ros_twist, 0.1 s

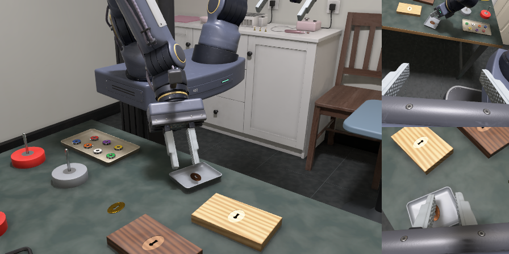R 459 -405 51, 58 -32 -75, -50 -87 -1, 30. L 371 38 291, 2 -79 -62, -99 -11 10, 110. Camera 928 -867 407, -64 66 -40, 72 70 -1

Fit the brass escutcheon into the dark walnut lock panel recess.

right_twist: {linear: {x: -0.017, y: -0.089, z: 0.012}, angular: {x: 0.22, y: 0.26, z: -0.58}}
right_gripper: {position: 0.030}
left_twist: {linear: {x: 0.000, y: 0.000, z: 0.000}, angular: {x: 0.00, y: 0.00, z: 0.00}}
left_gripper: {position: 0.110}
